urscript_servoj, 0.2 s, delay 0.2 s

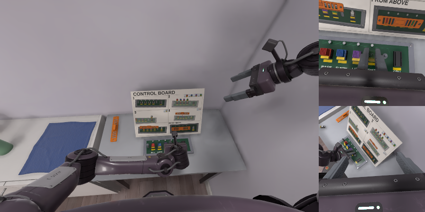R joints 152 -1 130 116 74 24 -56, 466 -299 430, 39 52 -76, 83 -56 4, 110. L joints 39 8 -99 87 20 -79 -100, 424 -99 57, 65 0 -76, 0 -100 0, 13. Torso joints 840. Base. Camera 132 -7 746, 64 -4 -77, -6 -100 0
servoj([2.6571, -0.0261, 2.2735, 2.0202, 1.2920, 0.4252, -0.9858]) # right
rq_move(0) # right
servoj([0.6720, 0.1356, -1.7281, 1.5153, 0.3412, -1.3809, -1.7489]) # left
rq_move(226) # left
set_torso([0.840])
set_base([0.000, 0.000, 0.0000])

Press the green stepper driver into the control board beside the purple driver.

servoj([2.6565, -0.0254, 2.2740, 2.0191, 1.2918, 0.4251, -0.9854]) # right
servoj([0.6528, 0.1352, -1.7204, 1.4907, 0.3341, -1.3511, -1.7433]) # left
rq_move(255) # left
set_base([0.000, 0.000, 0.0001])
